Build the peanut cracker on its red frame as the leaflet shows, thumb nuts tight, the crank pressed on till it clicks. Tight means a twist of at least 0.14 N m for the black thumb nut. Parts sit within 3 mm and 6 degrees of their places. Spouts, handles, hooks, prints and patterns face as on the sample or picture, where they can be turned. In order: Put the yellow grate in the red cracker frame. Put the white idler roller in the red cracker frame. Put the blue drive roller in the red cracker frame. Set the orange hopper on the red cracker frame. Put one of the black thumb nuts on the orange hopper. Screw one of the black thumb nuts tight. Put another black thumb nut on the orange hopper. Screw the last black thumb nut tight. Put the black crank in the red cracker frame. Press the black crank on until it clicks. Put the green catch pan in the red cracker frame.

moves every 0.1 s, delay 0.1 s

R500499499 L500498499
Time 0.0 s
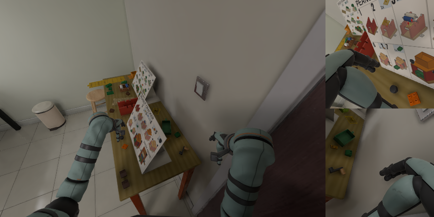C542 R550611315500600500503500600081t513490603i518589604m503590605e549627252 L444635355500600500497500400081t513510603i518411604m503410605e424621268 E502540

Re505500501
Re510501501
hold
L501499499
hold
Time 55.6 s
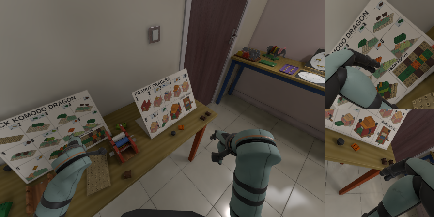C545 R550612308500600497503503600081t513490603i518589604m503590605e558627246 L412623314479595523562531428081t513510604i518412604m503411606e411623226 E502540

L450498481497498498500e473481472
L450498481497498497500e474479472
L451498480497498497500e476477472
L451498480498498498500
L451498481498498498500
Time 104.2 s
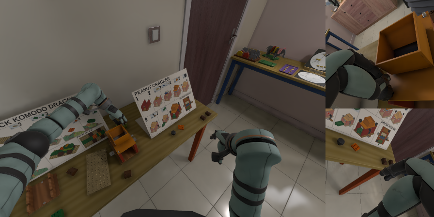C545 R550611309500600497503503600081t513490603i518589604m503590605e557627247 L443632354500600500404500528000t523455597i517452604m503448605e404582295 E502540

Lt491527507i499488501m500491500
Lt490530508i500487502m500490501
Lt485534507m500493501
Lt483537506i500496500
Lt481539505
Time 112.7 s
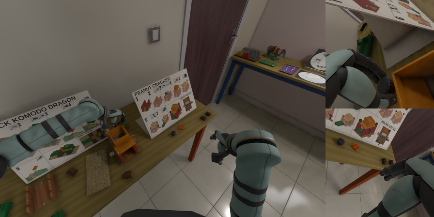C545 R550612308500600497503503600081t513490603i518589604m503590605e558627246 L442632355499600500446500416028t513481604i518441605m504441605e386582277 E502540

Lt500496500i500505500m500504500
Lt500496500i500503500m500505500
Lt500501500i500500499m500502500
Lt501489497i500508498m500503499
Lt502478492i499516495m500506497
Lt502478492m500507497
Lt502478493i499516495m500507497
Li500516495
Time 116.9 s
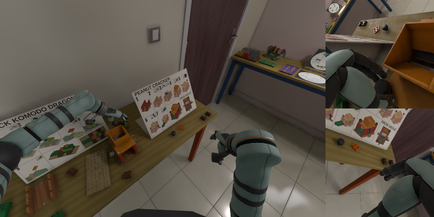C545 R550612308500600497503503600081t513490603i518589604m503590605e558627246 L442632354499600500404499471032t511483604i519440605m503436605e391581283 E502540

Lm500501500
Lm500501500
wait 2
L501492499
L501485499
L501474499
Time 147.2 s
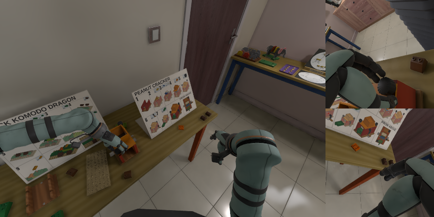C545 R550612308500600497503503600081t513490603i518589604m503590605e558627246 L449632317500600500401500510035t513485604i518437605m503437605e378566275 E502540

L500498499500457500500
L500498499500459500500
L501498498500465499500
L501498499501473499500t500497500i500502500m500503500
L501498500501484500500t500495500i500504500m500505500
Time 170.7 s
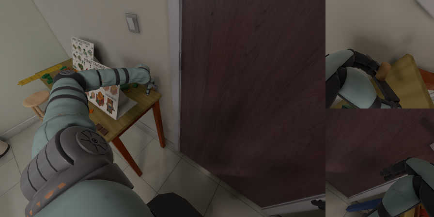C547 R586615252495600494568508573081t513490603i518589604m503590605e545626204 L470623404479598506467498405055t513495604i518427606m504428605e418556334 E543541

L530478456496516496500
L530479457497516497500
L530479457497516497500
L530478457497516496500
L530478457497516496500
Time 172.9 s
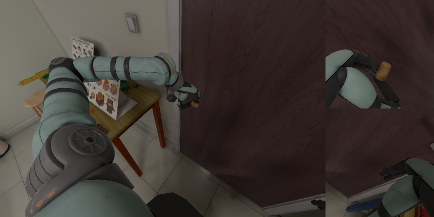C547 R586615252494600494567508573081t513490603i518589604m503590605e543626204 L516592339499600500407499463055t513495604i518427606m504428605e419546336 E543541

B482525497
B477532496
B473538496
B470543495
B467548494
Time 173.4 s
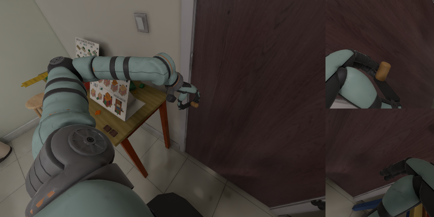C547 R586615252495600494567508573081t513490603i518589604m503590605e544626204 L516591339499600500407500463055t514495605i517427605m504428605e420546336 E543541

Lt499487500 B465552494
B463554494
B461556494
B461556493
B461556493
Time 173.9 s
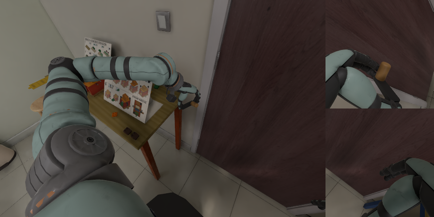C547 R586615252495600494567508573081t513490603i518589604m503590605e541626204 L517592339500600500407500463055t513495605i517427605m504428605e418546337 E543541

B462554494
B464552494
B467549494
B470544495
B473538496
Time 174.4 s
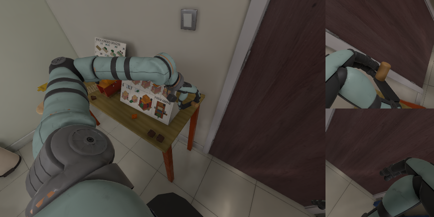C547 R587614252495600494568508573081t513490603i518589604m503590605e544626204 L517592339500600500407500463055t513495605i517427605m504428605e420546337 E543541

B477533496
B481527497
B486520498
B492512498
B497505499
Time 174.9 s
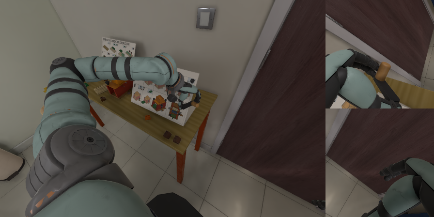C547 R587614252495600494568508573081t513490603i518589604m503590605e546626204 L518592339500600500407500463055t513495605i517427605m504428605e423546337 E543541

B499504500
B499509502
B499516503
B498524503
B498531504
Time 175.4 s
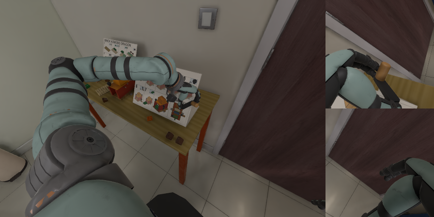C547 R585615253494600494567508573081t513490603i518589604m503590605e543626205 L516591340499600500407499463055t513495605i517427605m504428605e419546337 E543541

B497538505
B497543506
B496548507
B495553508
B495558508
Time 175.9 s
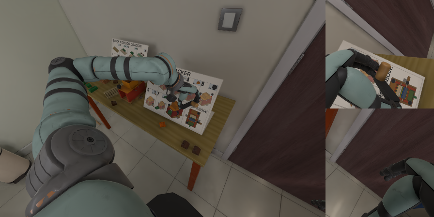C547 R586615252494600494567508573081t513490603i518589604m503590605e544626204 L517592339499600500407499463055t513495605i517427605m504428605e421546336 E543541

B495561509
B494565509
B494568509
B494569510
B494570510
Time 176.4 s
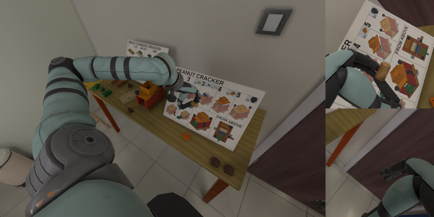C547 R586615252495600494567508573081t513490603i518589604m503590605e545626204 L517592339500600500407500463055t513495605i517427605m504428605e421546336 E543541

B494571510
B494571510
B494570510
B494568510
B494566510
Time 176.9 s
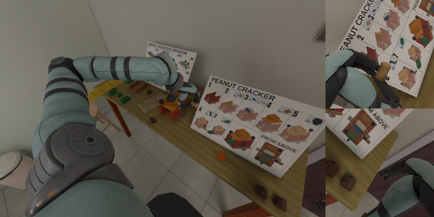C547 R586615252495600494567508573081t513490603i518589604m503590605e545626204 L517592339500600500407500463055t513495605i517427605m504428605e421546336 E543541

B495562509
B495558508
B495555507
B496550507
B497544507
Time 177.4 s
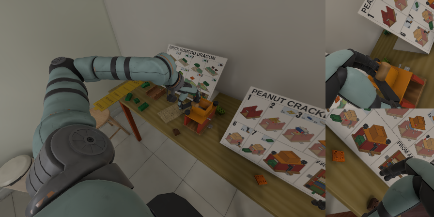C547 R586615252495600494567508573081t513490603i518589604m503590605e545626203 L517592339500600500407500463055t513495605i517427605m504428605e422546336 E543541

B497538506
B497532504
B498526503
B498519503
B499512502
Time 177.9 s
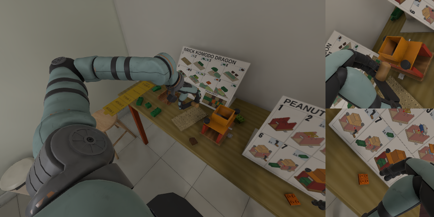C547 R587614252495600494568508573081t513490603i518589604m503590605e545626204 L517592339500600500407500463055t513495605i517427605m504428605e422546336 E543541

hold
hold
hold
hold
hold
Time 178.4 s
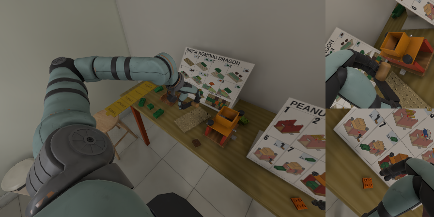C547 R586615252495600494568508573081t513490603i518589604m503590605e545626204 L517591339499600500407500463055t513495605i517427605m504428605e421546336 E543541

hold
hold
hold
hold
R500499501503499500500t500505501i500495501m500495500 L504495495
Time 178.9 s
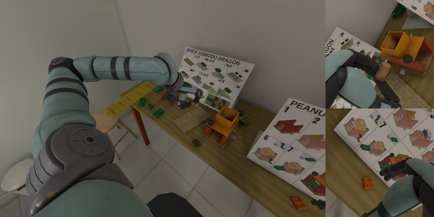C547 R586615252495600494568508573081t513490603i518589604m503590605e545626204 L517592339500600500407500463055t513495605i517427605m504428605e422546336 E543541

R499500504505498500500e524503476 L509492490500501500500
R499502508509497500500i500495501m500495500e537502461 L521491485
R499504510512496500500t500506500i500495500m500495500e539498453 L533494481499501499500
R499505511514495501500i500495500m500495500e527496458 L543501482499500498500
R499504513515495501500t500505500i500496500m500495500e513496466 L547507484500498499500
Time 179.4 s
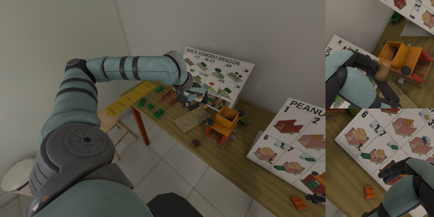C547 R586616257495600505564499577074t513496604i518582606m503583605e558627189 L526589334500600499406500465055t513495605i517427605m504428605e432551341 E543541

R499504513515495500500t500505500i500496500m500495500 L548512486500497500500
R498504513515495500500t500506500i500496500m500495500 L549515488501495501500
R498504513515495500500t500506500i500496500m500495500 L548518489502493502500
R498504513515495500500t500505500i500496500m500495500 L548521490503493503500
R498504513515495500500t500505500i500496500m500495500 L546525492505492504500
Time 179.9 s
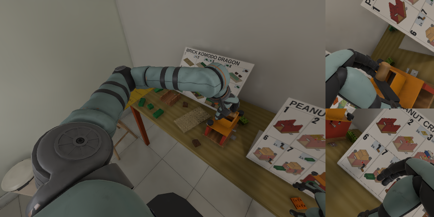C547 R585619265493595531557479579058t513504604i518575605m504576605e560625175 L552597327498600499409498458055t513495605i517427605m504428605e463562345 E543541

R499504513515495500500t500505500i500496500m500495500 L544528494507491505500
R499504513515495500500t500505500i500496500m500495500e501497486 L539533496508492505500
R498504514515495500500t500505500i500496500m500495500e504496488 L534538499510493505500
R498504514514496500500t500504500i500495500m500495500e503497492 L523538501511494504500
R498504514514496500500t500504500i500495500m500495500e503498494 L514534503510496503500
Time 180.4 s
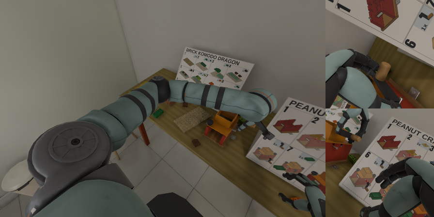C547 R584621274489583554549457576045t513511604i518569605m504568605e559624167 L575614325487599511417495444055t513495605i517427605m504428605e491570335 E543541

R497504514515495500500t500504500i500495500m500495500e507497496 L506525503507498501500
R497504514515495500500t500504500i500495500m500495500 L501516503505499500500
R498504514514495500500t500504500i500495500m500495500 L499508502
R498504515514495500500t500504500i500494500m500495500
R498504516515495500500t500504500i500494500m500495500
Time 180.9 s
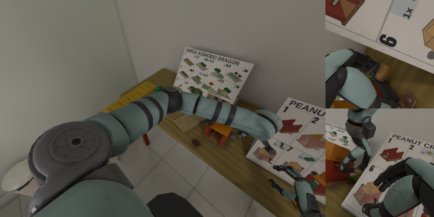C547 R583624283483566573543438566031t513517604i518561606m504560605e564622165 L579627327483596522419499441055t513495605i517427605m504428605e498575330 E543541

R497504517514496500500t500504500i500494500m500495500
R497503519511497500500t500504500i500494500m500495500
R495501521508497500500t500504500i500494500m500495500
R493500523504498500500t500504500i500494500m500495500
R493498523502499500500t500504500i500494500m500495500
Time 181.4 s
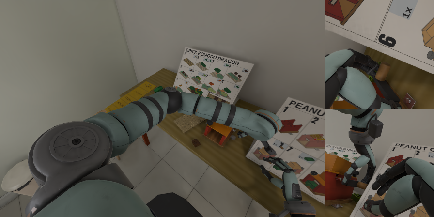C547 R581626295477548585538424553016t513523605i518551606m504552605e579618174 L579627327483596522419499441055t513495605i517427605m504428605e497575330 E543541

R493497523t500505500i500494500m500495500
R493498523501500500500t500505500i500493500m500495500
R493499522501500500500t500505500m500495500
R493498521501500500500t500505500m500495500
R494498518501500500500t500505500
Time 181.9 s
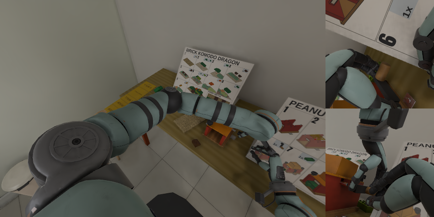C547 R578626306476546586538423552003t513529605i518544606m504545606e577620184 L579627327483596522420499441055t513495605i517427605m504428605e497575329 E543541

R496499514t500505500
R497498508i500499500
Rt501511496i499492497m500496498
Rt502522490i498484493m500493496
hold
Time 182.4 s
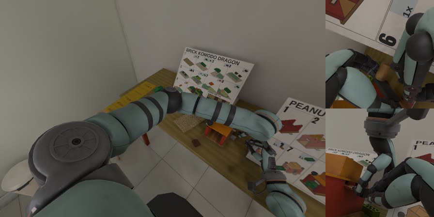C547 R576626313476545586538423551000t513535605i518542606m504541605e576621190 L579627326483596522419499441055t513495605i517427605m504428605e497575329 E543541

Rt502515494i499490496m501496498
Rt501503498i499498499m501500500
R499498499t501499500i499501500m500502501
Ri500501500 L498499500
Rt500503499i501500500m499500500
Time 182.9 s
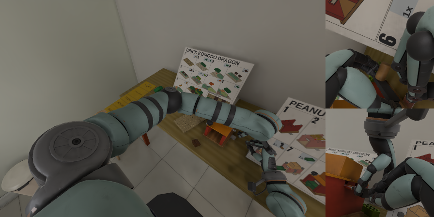C547 R576626312476545586538423551000t512534604i518540605m504541605e576621190 L579627327483596522419499441055t513495605i517427605m504428605e497575329 E543541

R499498499 L499498500
Rt500503499
Ri500501500m501500500
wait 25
L497498500
L496497500
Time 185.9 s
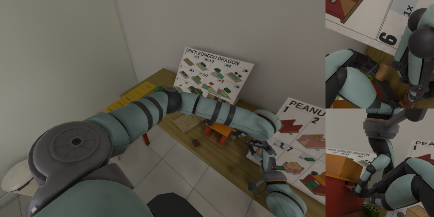C547 R576626312476545586538423551000t511534604i519540605m504541605e576621190 L579627327483596522419499441055t513495605i517427605m504428605e497575330 E543541

L497498500499499500500
L498498501
L497498502500500500500
L497498502
L496499502
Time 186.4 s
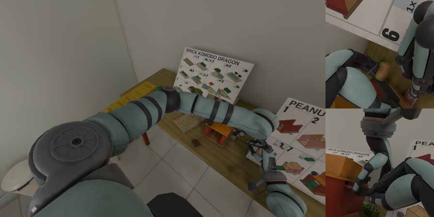C547 R576626312476545586538423551000t511534604i519540605m504541605e576621190 L577626328483596521420499440055t513495605i517427605m504428605e496575330 E543541

L496499502
L495498503
L494498504
L494499504
L495499504
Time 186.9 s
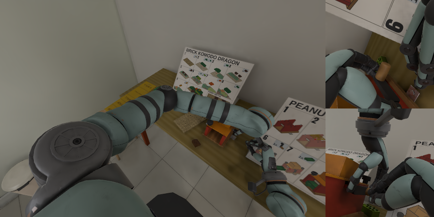C547 R576626312476545586538423551000t511534604i519540605m504541605e576621190 L575626330483596521420499440055t513495605i517427605m504428605e494575332 E543541

hold
hold
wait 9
Lt499488499i501507500
hold
hold
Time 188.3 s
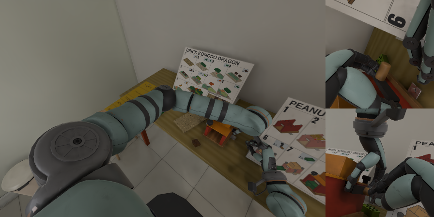C547 R576626312476545586538423551000t511534604i519540605m504541605e576621190 L574627330483596521420499440055t513495605i518427606m504428605e493575332 E543541

hold
hold
hold
hold
hold
hold
hold
hold
hold
hold
Lt501488500i499507500
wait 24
R498498504
R497499508500499500500
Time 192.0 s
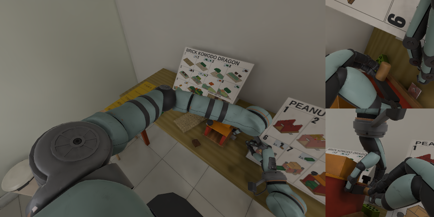C547 R576626312476545586538423551000t511534604i519540605m504541605e576621190 L574627330483596521420499440055t513495605i518427606m504428605e493575332 E543541

R495500514
R495500519
R495501519500500499500
R495500515
R496499510
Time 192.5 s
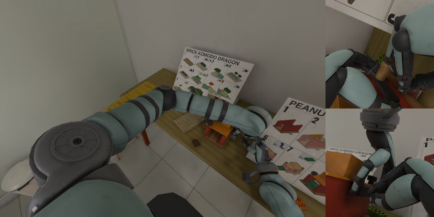C547 R574627321476545586537423551000t511534604i519540605m504541605e575620199 L574627330483596521420499440055t513495605i518427606m504428605e493575332 E543541

R497499505 Lt500491500i500505500m500503500
R498498502 Lt500497500i500502500m500501500
Lt500501500i500499500m500499500
Rt500502498 Lt500501500i500499500m500499500
Lt500502500i500498500m500498500
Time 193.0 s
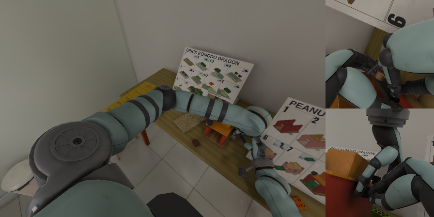C547 R573627324476545586537423551000t511534604i519539605m504541605e574620202 L574627330483596521420499440058t513497605i518425605m504427606e493575332 E543541

Rm500499499 Lt500502500i500498500m500497500
Rt500503499 Lt500506500i500494500m500493500
Lm500492500
Li500496500
hold
L499497499
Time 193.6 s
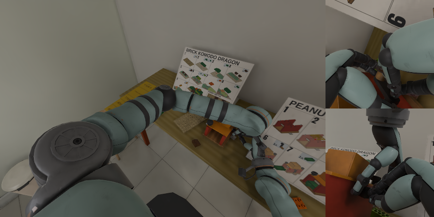C547 R573627324476545586537423551000t511533603i518539604m504541604e574620202 L574627330483596521420499440072t513503605i518419606m504419606e493575332 E543541

L499492499
L499485499
L500476498
L500468498
L495465498
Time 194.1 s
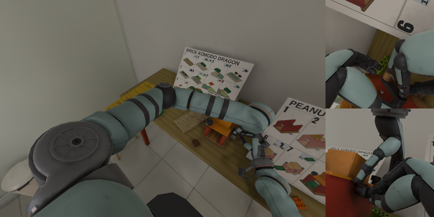C547 R573627324476545586537423551000t511533603i518539604m504541604e574620202 L575621330483596521420499440073t513503604i518418606m504418606e493573333 E543541

L489465499
L481466500
L475468500
L478476500
L486484500
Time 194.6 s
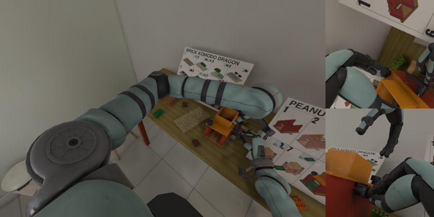C547 R573627324476545586537423551000t511533603i518539605m504541604e574620202 L567603330483596521420499440073t513503604i518418606m504418606e488564338 E543541

L493492500
hold
hold
L500498499
hold
R500499499
